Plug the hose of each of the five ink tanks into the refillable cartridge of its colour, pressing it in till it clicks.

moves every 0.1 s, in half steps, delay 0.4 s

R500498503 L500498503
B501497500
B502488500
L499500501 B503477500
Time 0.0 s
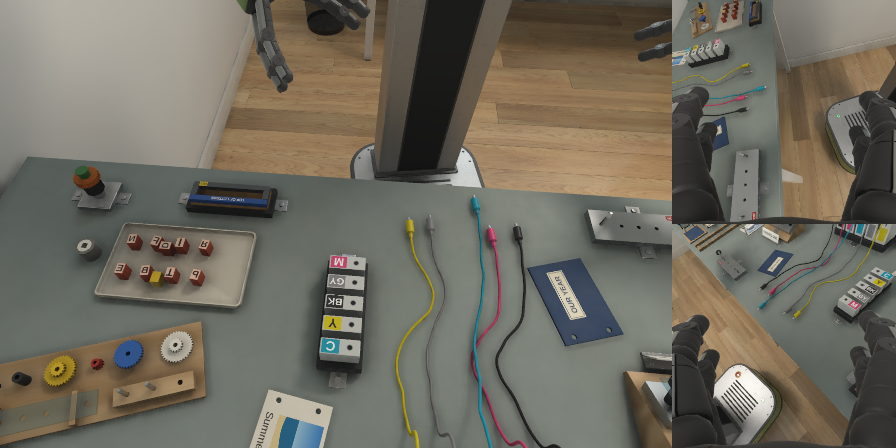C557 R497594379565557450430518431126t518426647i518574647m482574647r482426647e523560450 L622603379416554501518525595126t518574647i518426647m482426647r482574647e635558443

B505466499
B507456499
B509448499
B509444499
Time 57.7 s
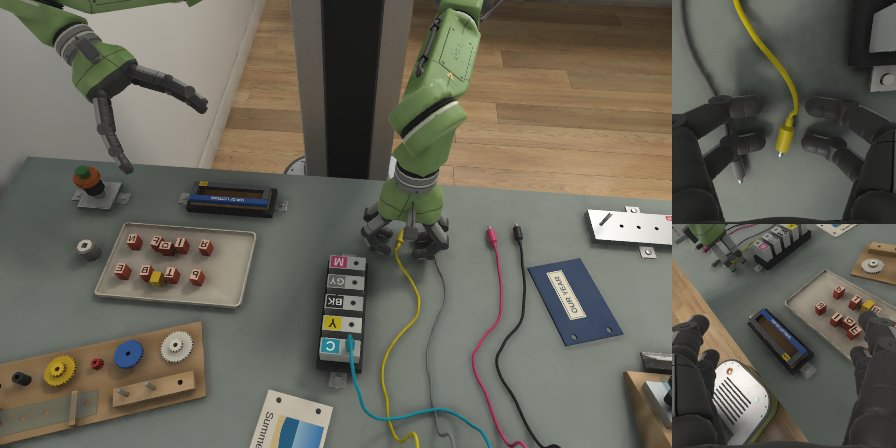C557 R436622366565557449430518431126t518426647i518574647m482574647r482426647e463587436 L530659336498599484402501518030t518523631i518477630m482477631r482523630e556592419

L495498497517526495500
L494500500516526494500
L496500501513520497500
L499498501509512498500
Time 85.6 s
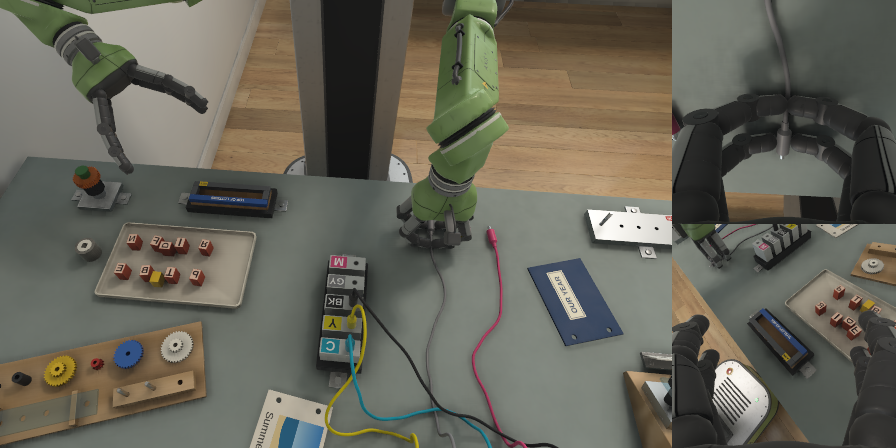C557 R436622366565557449430518431126t518426647i518574647m482574647r482426647e463587436 L543660341501600500400501505000t518509632i518495632m482487630r482513630e559593417

L499462501481504512500
L496452498473508518500i500531470r500471476
L493448495470514524500
L488450492469518528500
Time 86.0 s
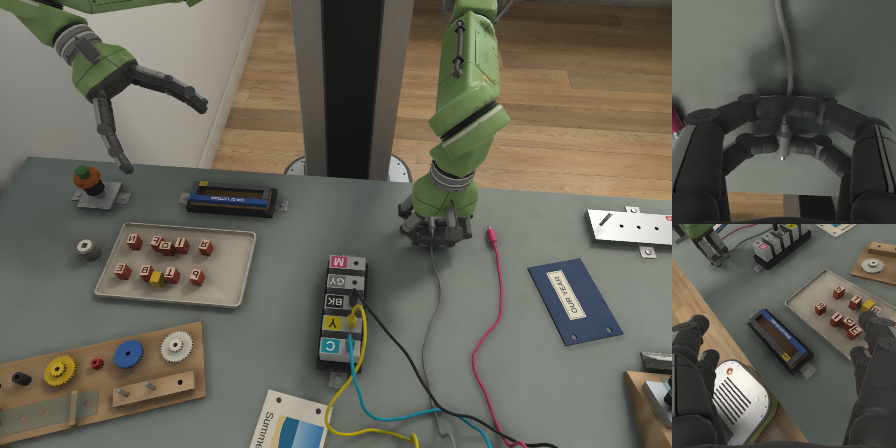C557 R436622366565557449430518431126t518426647i518574647m482574647r482426647e463587436 L543657341498600494400499506000t519508630i518496630m482489629r482511629e560594421

L485454489468522531500
L484460488467526529500
L481462485467526529500
L480466483466524528500
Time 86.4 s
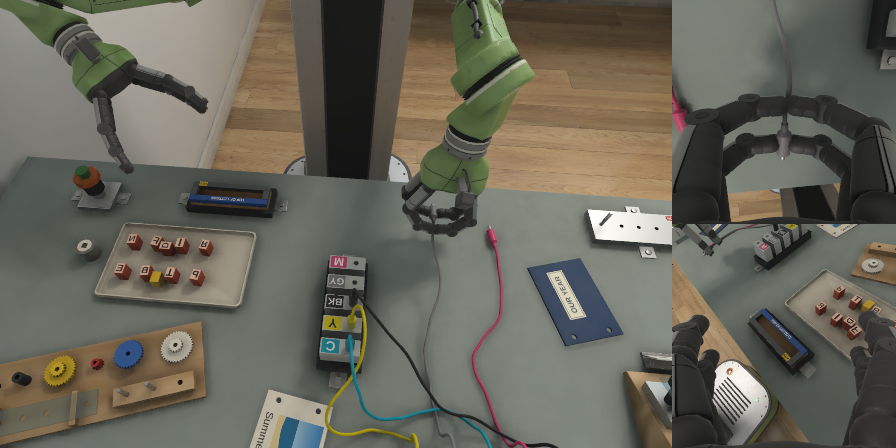C557 R436622366565557449430518431126t518426647i518574647m482574647r482426647e463587436 L540646339480594474403484517000t519508630i518496630m482489629r482511629e563595431

L480472483466524525500
L477476483464524526500
L476478482462522526500
L474480480459518526500
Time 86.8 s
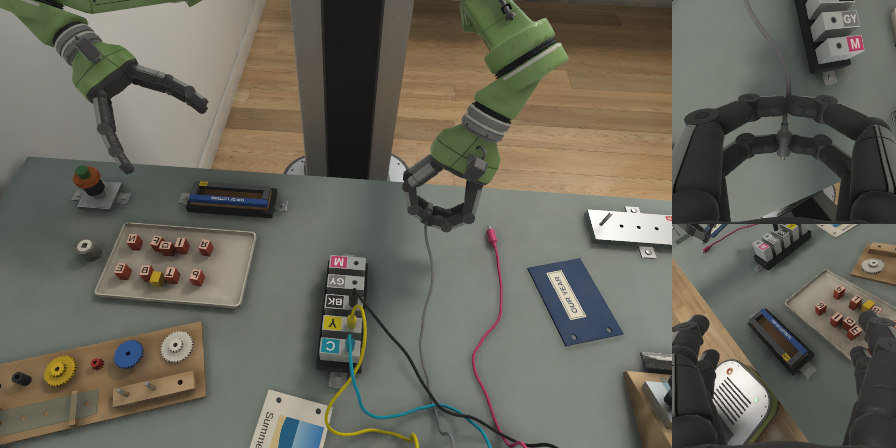C557 R436622366565557449430518431126t518426647i518574647m482574647r482426647e462587436 L535637335455579458413472540000t519508630i518496630m482489629r482511629e565598438

L473480479457514524500
L470484478457512524500
L469486477456508523500
L463488474455502521500
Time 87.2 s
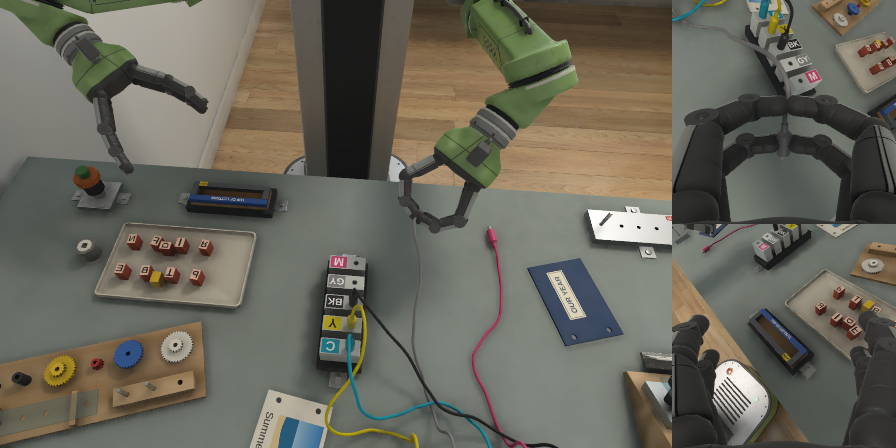C557 R436622366565557449430518431126t518426647i518574647m482574647r482426647e463587436 L529632330435555448427471562000t519508630i518496630m482489629r482511629e565602440

L459492472453498520500
L455498468454490514500t499479483
L451506463458484510500
L453520465470484505500
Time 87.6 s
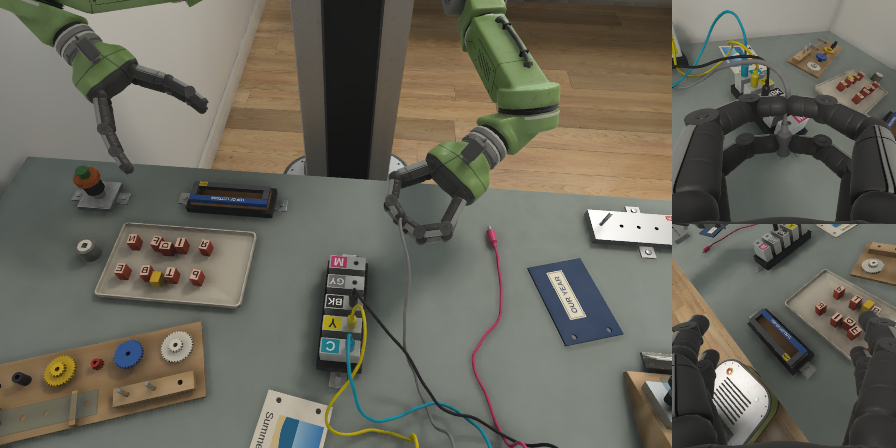C557 R436622366565557449430518431126t518426647i518574647m482574647r482426647e463587436 L522628324424525439435481574000t519508630i518496630m482489629r482511629e565607439

L457528469480484499500t500478482
L469528480492490497500
L485522492500496497500
L496510498
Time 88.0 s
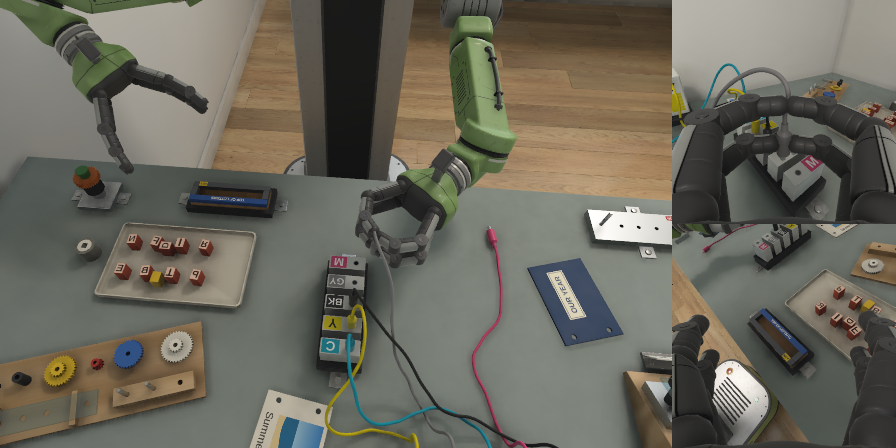C557 R436622366565557449430518431126t518426647i518574647m482574647r482426647e463587436 L512629316430500429429497570000t519508630i518496631m482489629r482511629e564612435

L499502501
L500500503
hold
hold
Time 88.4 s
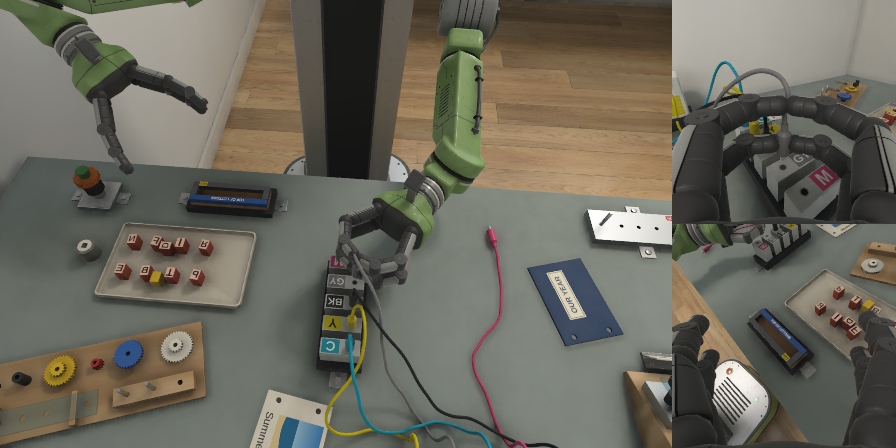C557 R436622366565557449430518431126t518426647i518574647m482574647r482426647e463587436 L508634312433499426426500567000t519508630i518496631m482489629r482511629e562612432

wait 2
L501502501500500503500
L500508500
L500510500500500503500
L500508500
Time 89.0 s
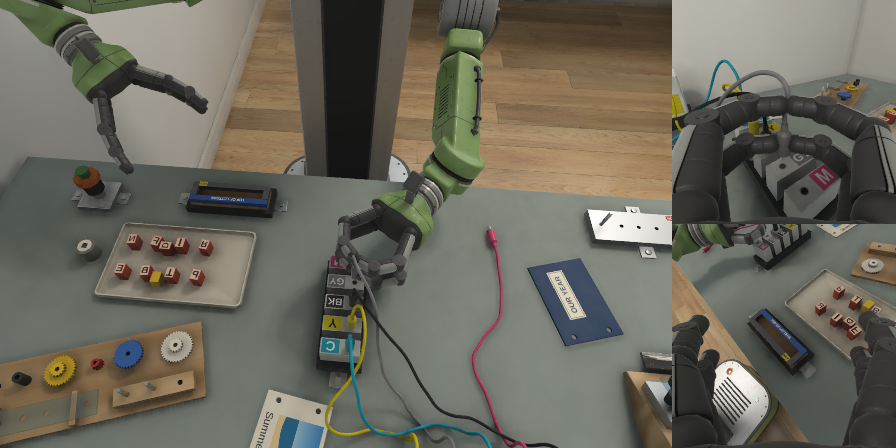C557 R436622366565557449430518431126t518426647i518574647m482574647r482426647e463587436 L508634312433499426426500567000t519508630i518496631m482489629r482511629e562612432

L501512501
L501514501
L501514501
L501520504
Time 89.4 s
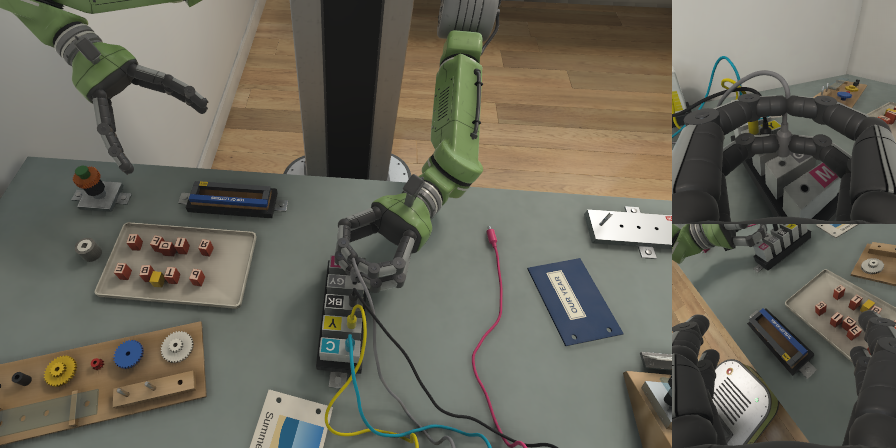C557 R436622366565557449430518431126t518426647i518574647m482574647r482426647e463587436 L507635312433497426426499567000t519508630i518496631m482489629r482511629e562613431

L501528504
L501538504
L502546506
L502550509m500529477r500471477
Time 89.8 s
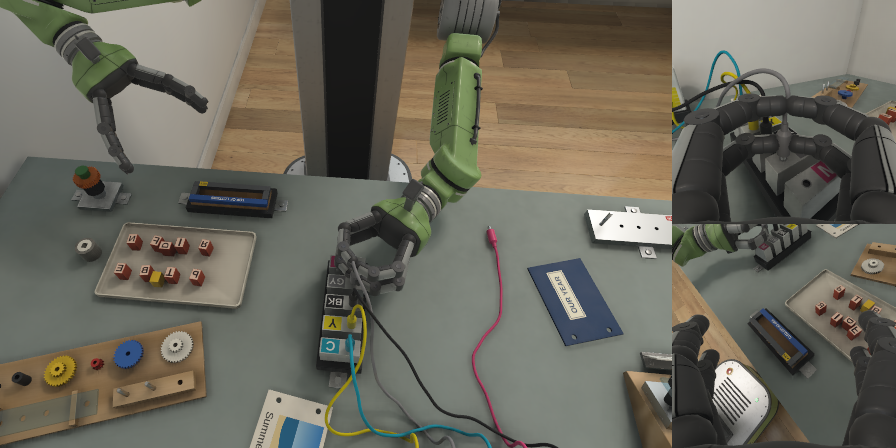C557 R436621366565557449430518431126t518426647i518574647m482574647r482426647e463587436 L507637312433497426426499567000t519508630i518496631m482490629r482511629e562613430

L501548507
hold
L501534504
L501518504
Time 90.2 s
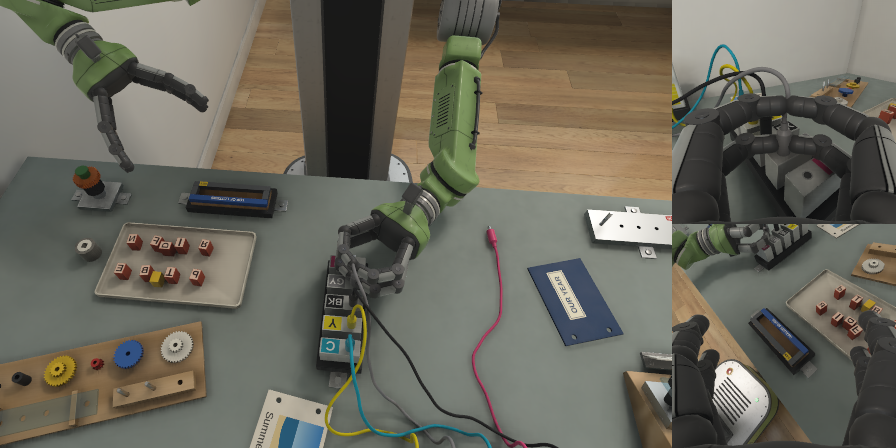C557 R436621367565557449430518431126t518426647i518574647m482574647r482426647e463587436 L508639312433495426426500567000t519508630i518496631m482490628r482511628e562613428

L501506501
L501496501
L501494501
hold
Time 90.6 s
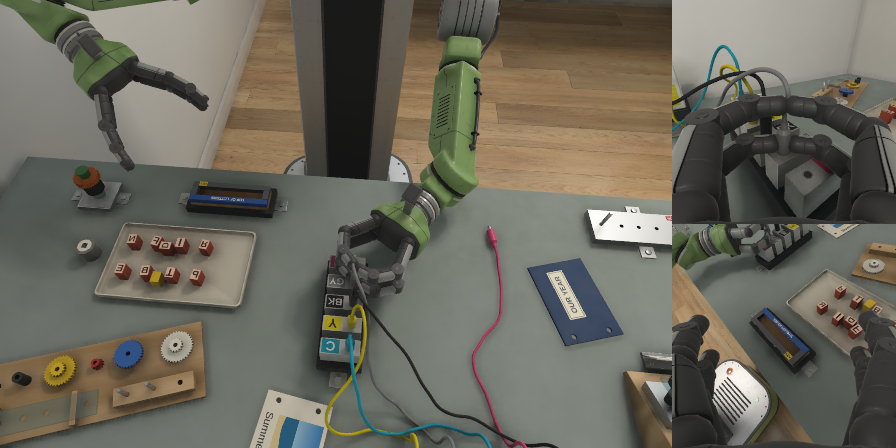C557 R436621367565557449430518431126t518426647i518574647m482574647r482426647e462587436 L508639312433496426426500567000t519508630i518496631m482489628r482511629e562613429

L501498501
hold
L500500503
hold
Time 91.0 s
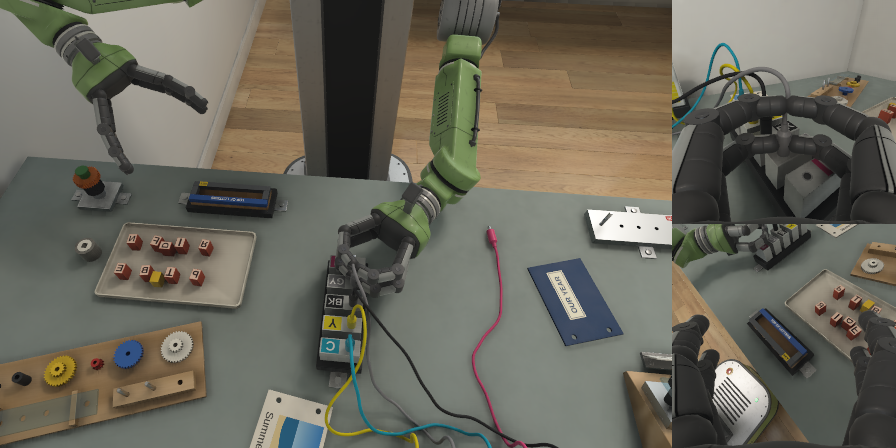C557 R436622366565557449430518431126t518426647i518574647m482574647r482426647e462587436 L508639312433498426426499567000t519508630i518496631m482490629r482511629e562613430

hold
L501502501t499482485i500528474m500526480r500474480
L501506501t500495494i500511489m500511492r500488492
L501502501t500512499i500487498m500492500r500507500
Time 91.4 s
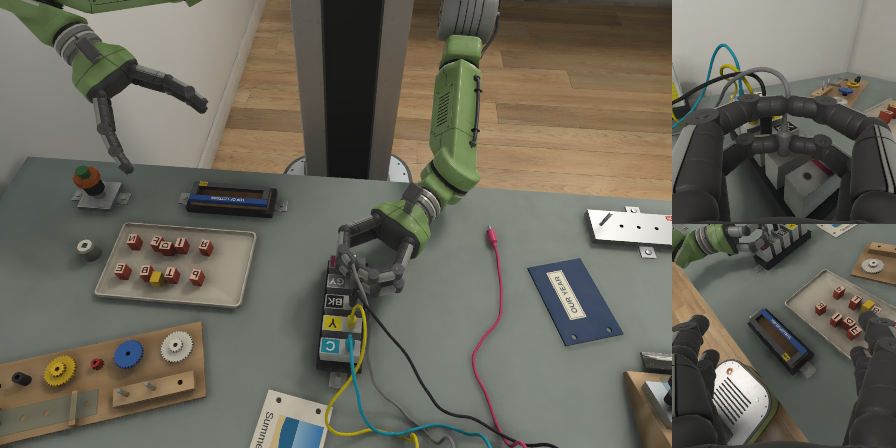C557 R436622366565557449430518431126t518426647i518574647m482574647r482426647e462587436 L508639312433497426426499567000t519508630i518496631m482490629r482511629e562613430

L501500501t500518501i500478500m500485502r500515502
L503498503t500519503i500476501m500483502r500517502
L505496506t500511502i500484501r500512502
L508494509497500500500t500503501i500494501m500495501r500505501
L513488512i500500501r500500501
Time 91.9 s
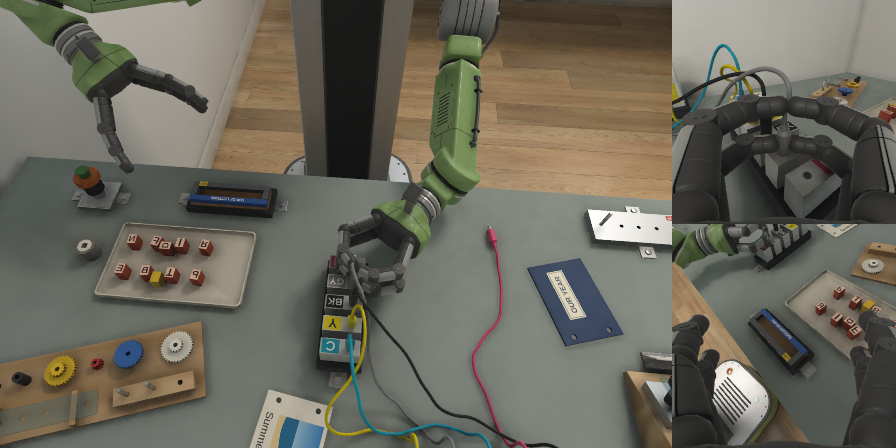C557 R436621366565557449430518431126t518426647i518574647m482574647r482426647e463587436 L508639312433497426426499567004t519513629i518492628m482487628r482513628e562613430

L529482520501502501500t500498499i500501500m500501500r500499500
L548478527504504502500
L570478531516508500500
L586480531527510495500
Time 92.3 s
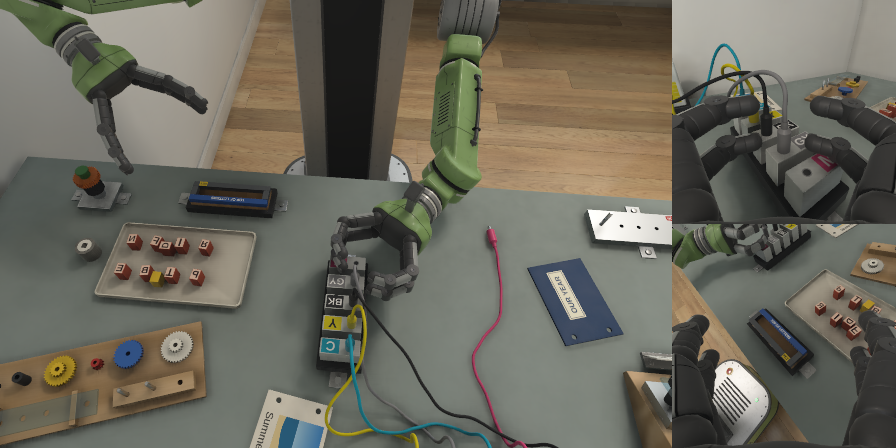C557 R436622366565557449430518431126t518426647i518574647m482574647r482426647e463587436 L509638313433497426426499567039t519528632i518473631m482473630r482527631e563613432

L588488527536510489500
L581494522543506486500
L573500519547500480500
L564502515545494479500
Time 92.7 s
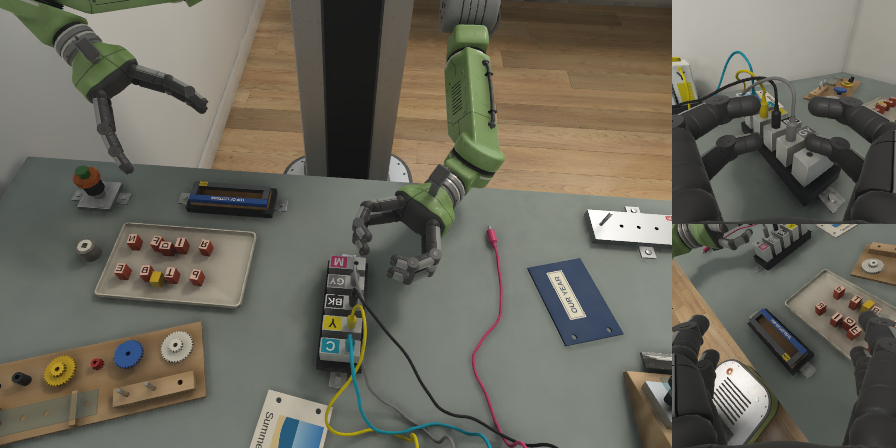C557 R436622366565557449430518431126t518426647i518574647m482574647r482426647e462587436 L521634319430503429429494570036t519526631i518474630m482473630r482526631e565612439

L556502512544490477500
L550502512544488477500
L546504513541486477500
L543508513541482477500
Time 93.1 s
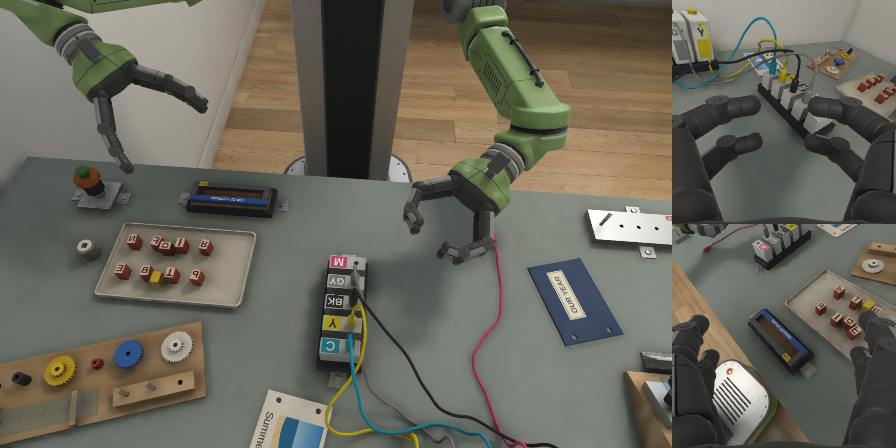C557 R436622366565557449430518431126t518426647i518574647m482574647r482426647e462587436 L538634324431533436429480567036t519526630i518474630m482474630r482526631e566608439

L541508510541480477500
L538508509538478477500
L536510511537476475500
L535512512535476477500
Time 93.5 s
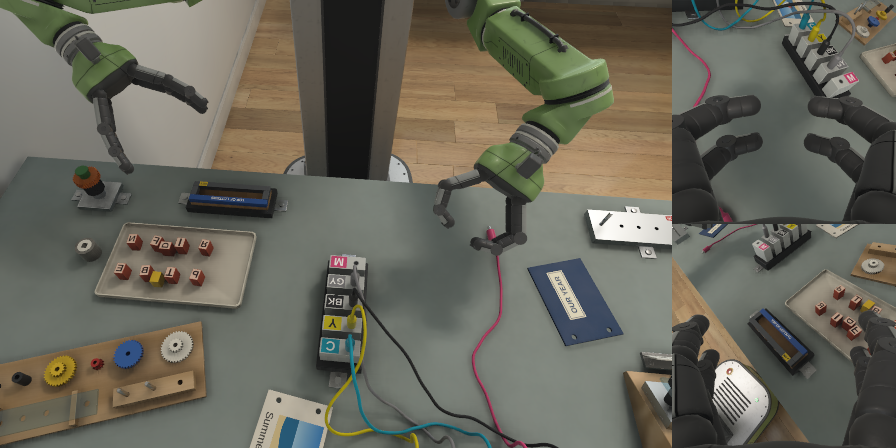C557 R436622366565557449430518431126t518426647i518574647m482574647r482426647e462587436 L549636327445563445419474552036t519526630i518474630m482474630r482526631e567603435

L532514512534474475500
L529518512536474474500
L528522513536476474500
L525526513535478477500
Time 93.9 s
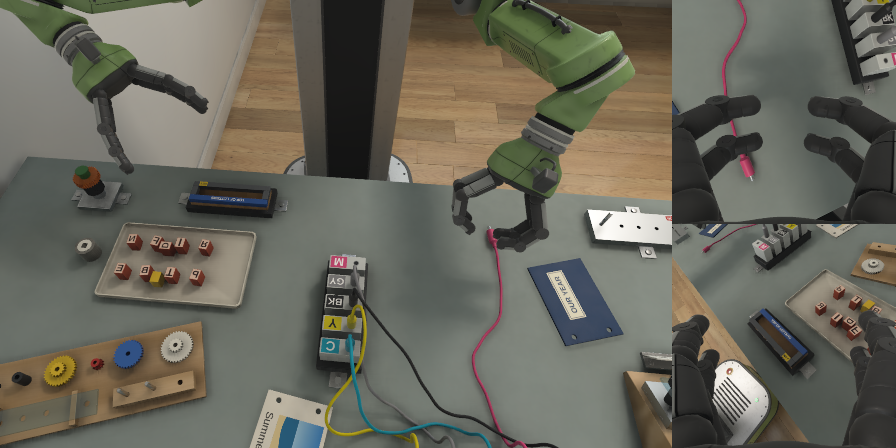C557 R436622366565557449430518431126t518426647i518574647m482574647r482426647e463587436 L558640329466584459407477530036t519526630i518474630m482474630r482526631e567599429

L519528512532482479500
L515526511528488483500
L509522510522494491500
L504518510516498497500
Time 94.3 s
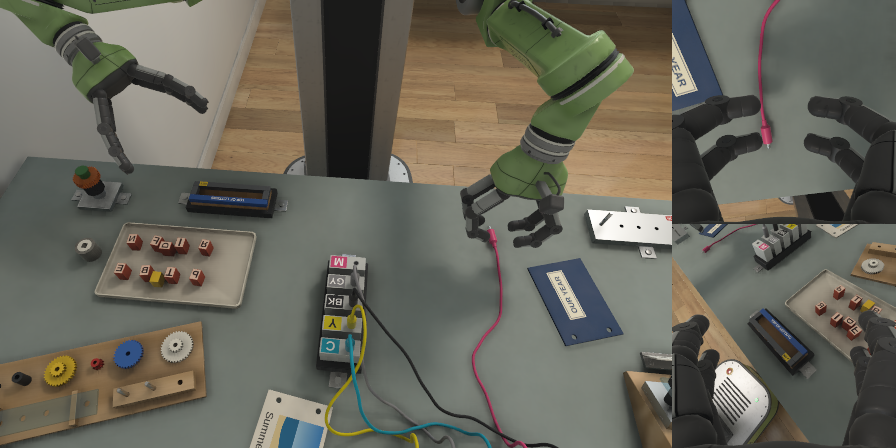C557 R436622366565557449430518431126t518426647i518574647m482574647r482426647e463587436 L565645332489597479401490508036t519526630i518474630m482474630r482526631e566594420

hold
L501502504501500499500
hold
hold
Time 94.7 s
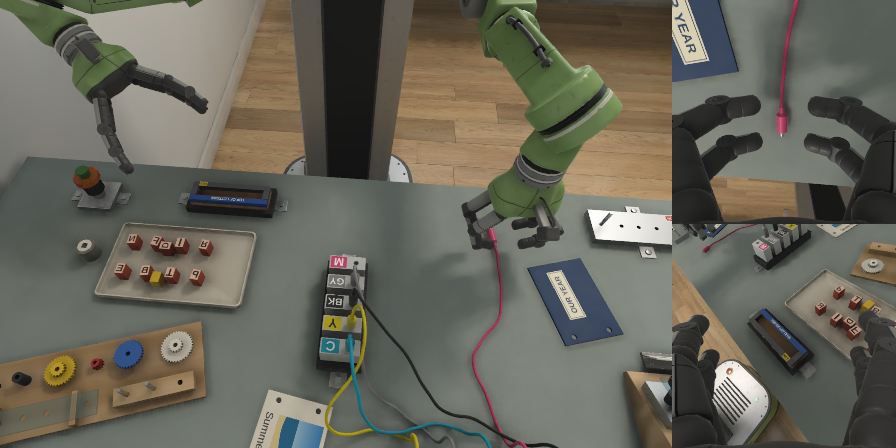C557 R436622366565557449430518431126t518426647i518574647m482574647r482426647e463587436 L568650335499600498400499499036t519526630i518474630m482474630r482526631e566591413

L500508500500498500500t500498500i500502500m500503500r500497500
L500520500t500496500i500505500m500505500r500495500
L500526500500498500500r500495500
L501528501t500497500i500505500m500505500r500495500
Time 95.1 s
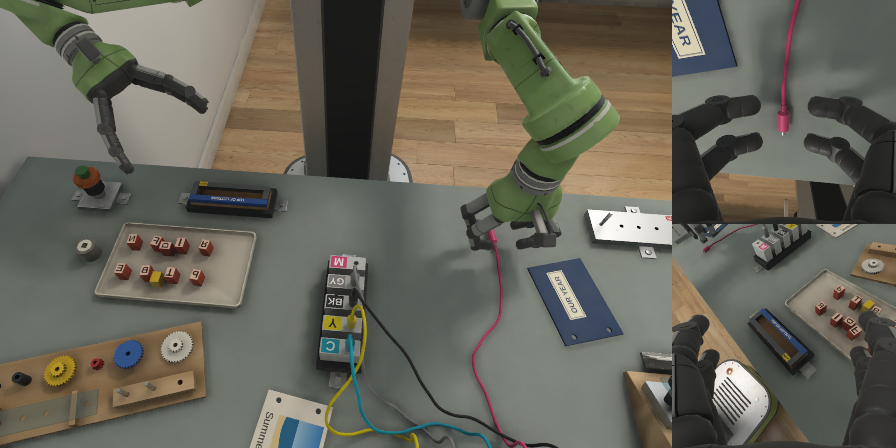C557 R436622366565557449430518431126t518426647i518574647m482574647r482426647e463587436 L568651335500600500400500499036t519526630i518474630m482474630r482526631e566591412

L501524501499498501500t500498500i500505500m500505500r500495500
L501520501t500498500i500505500m500505500r500495500
L501512501t500497500i500505500m500505500r500495500
L501508501t500497500i500505500m500505500r500495500
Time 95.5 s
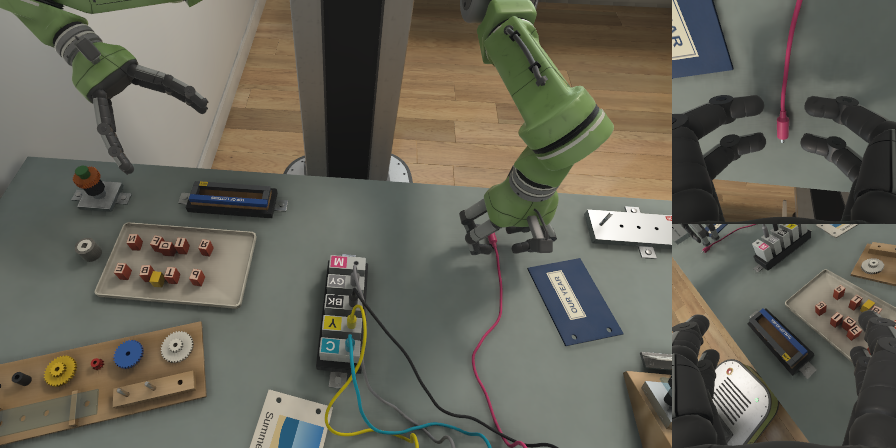C557 R436622366565557449430518431126t518426647i518574647m482574647r482426647e463587436 L568656335500600500400500497028t519522631i518478630m482478630r482522631e566593412

Lt500496500i500505500m500505500r500495500
Lt500496500i500505500m500505500r500495500
Lt500496500i500505500m500505500r500495500
Lt500496500i500505500m500499500r500500499
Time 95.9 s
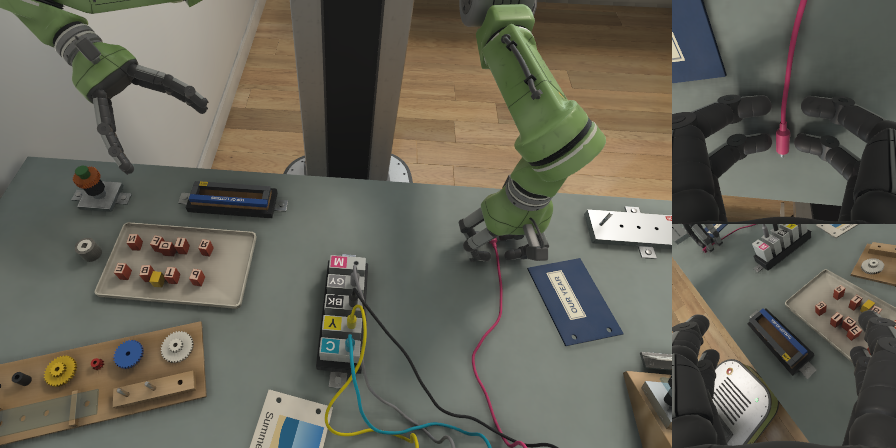C557 R436622366565557449430518431126t518426647i518574647m482574647r482426647e463587436 L568660335500600500400500496020t519520631i518483630m482483630r482516631e566594412

Lt500496500i500505500m500499500r500500499
L500500503t500496500i500505500
Lt500495500i500505500
Lt500496500i500505500
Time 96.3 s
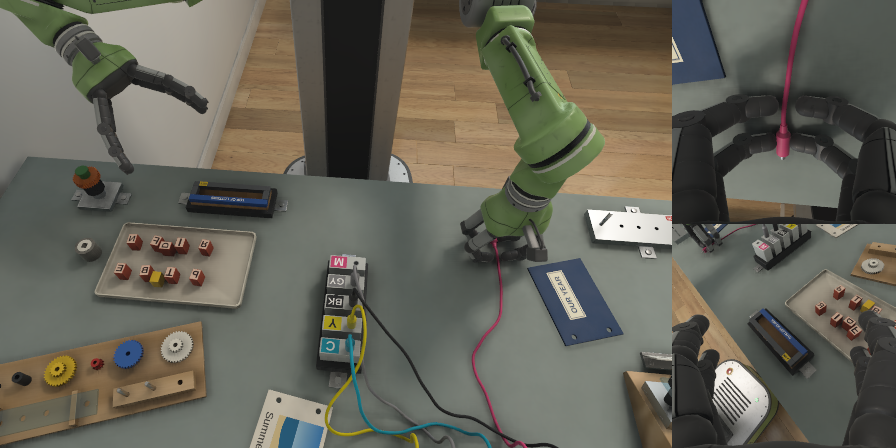C557 R436622366565557449430518431126t518426647i518574647m482574647r482426647e463587436 L568660335500600500400500496010t519515631i518489630m482487631r482513631e566594412

Lt500495500i500505500
Lt500495499i500506499
Lt500495499i500502499
Lt500491493i500514490m500514492r500487493
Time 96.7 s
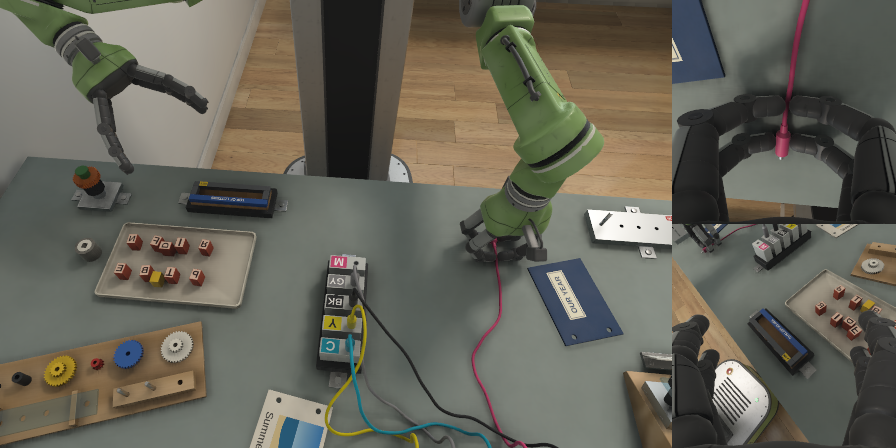C557 R436622366565557449430518431126t518426647i518574647m482574647r482426647e463587436 L568660335500600500400500496001t519510631i518494631m482486631r482513631e566594412

L501494501497500500500t500483486i500526478m500526482r500475483
L501486499493500501500t500477479i500533467m500532473r500469474
L497474497484502503500
L493464495477504504500t499478481i500532469m500530475r500470475
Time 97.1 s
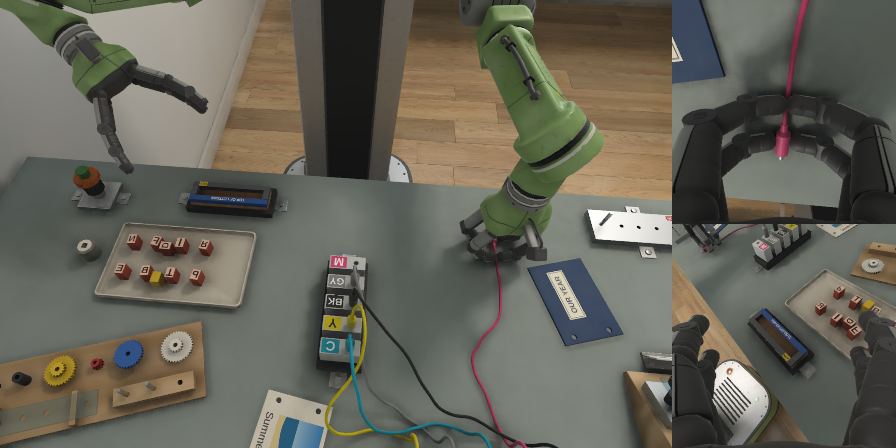C557 R436622366565557449430518431126t518426647i518574647m482574647r482426647e463587436 L568660335500600499400500496000t519509632i518494632m482486631r482513630e566594412

L489454494471510510500t499480483i500531471m500530476
L482448492466516516500
L476450491465520521500
L472454493463524522500
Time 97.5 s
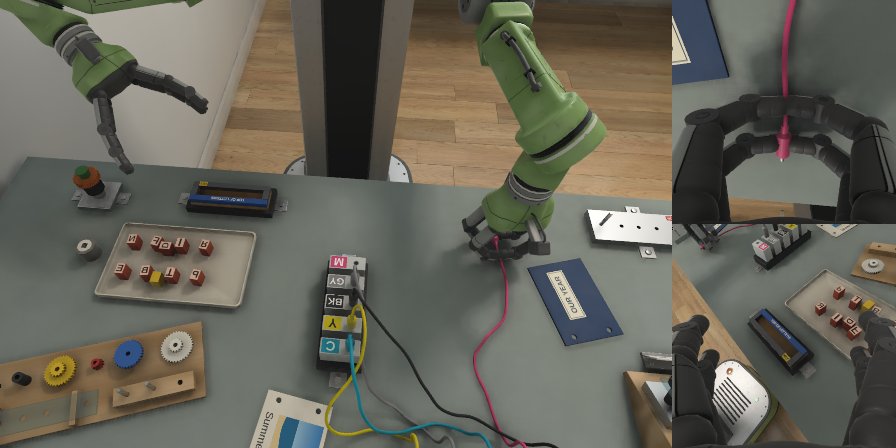C557 R436622366565557449430518431126t518426647i518574647m482574647r482426647e463587436 L568656334498600491400498498000t519506630i518496630m482490629r482511629e566595418

L469460492463526522500t499479482r500469475
L468464494465526523500
L463468495465526523500i500532469
L461470495463528522500
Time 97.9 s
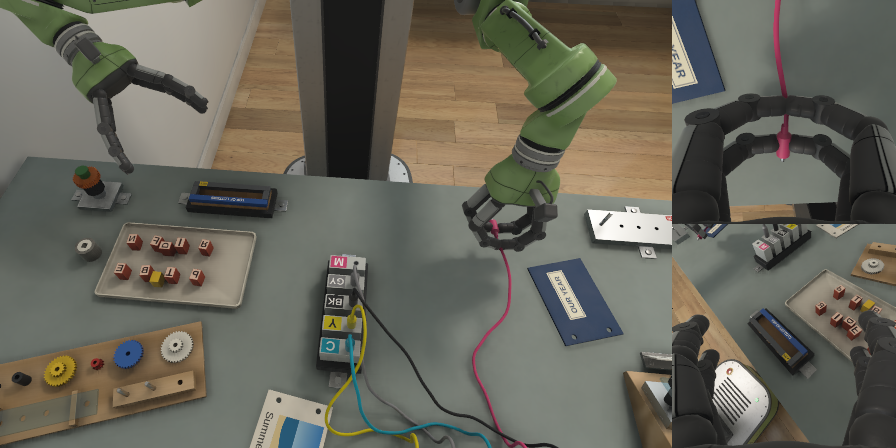C557 R436622366565557449430518431126t518426647i518574647m482574647r482426647e463587436 L563645331484593468402487512000t519506630i518496631m482490629r482511629e566597429

L458474495462526520500
L456476493460524522500
L454480496460522522500
L451482496459520523500
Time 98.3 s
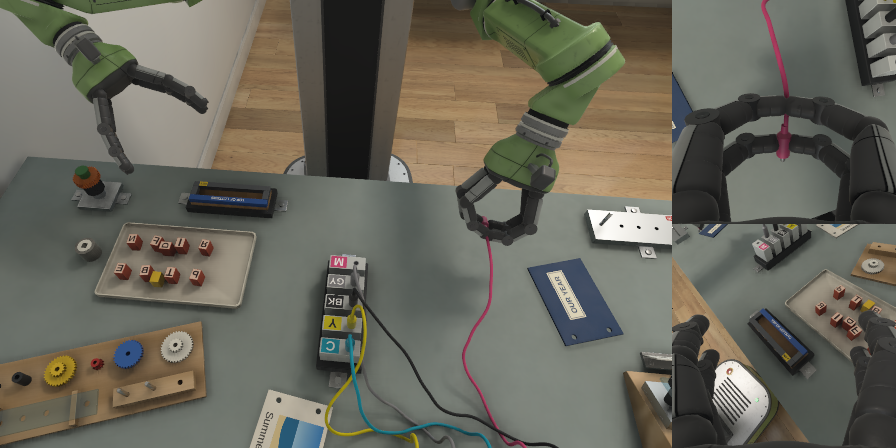C557 R436622366565557449430518431126t518426647i518574647m482574647r482426647e462587436 L554637329461577450409478536000t518506630i518496631m482490629r482511629e566600436

L447484494458516522500
L444484494455514521500
L435488493455510521500
L428492491455504521500
